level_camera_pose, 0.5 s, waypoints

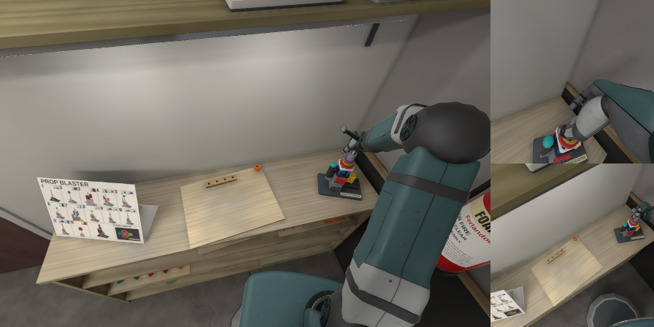R 429 650 606, -21 93 28, 75 -3 66, 24, tips 15 19 124, 15 74 126, 6 44 74. Base. Head 11 51. Camera 927, 0 78 63, 100 0 0
R607662402479593528575497566024t500500500i500500500m500500500 B500500500 E500500

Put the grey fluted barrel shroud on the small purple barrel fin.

R603672402500600505539495592029t500497500i500504500
